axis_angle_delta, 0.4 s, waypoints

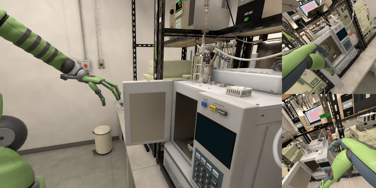R 414 -102 1504, 23 74 -63, 97 -26 4, 118, tips 15 -28 141, 23 110 144, 6 110 144. L 352 440 1166, 34 -15 -93, -85 38 -37, 66, tips 16 -33 147, 24 -114 143, 6 -115 144. Camera 368 -194 1363, 24 94 -25, 97 -26 -1

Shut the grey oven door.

right position: 0.0 0.1 0.0
left position: 1.7 10.7 3.6; rotation: -0.07 0.09 -0.99 3.6; gripper: 6.6; thumb: 0.0 0.1 0.0; index: 0.0 0.0 0.0; middle: 0.0 0.0 0.0
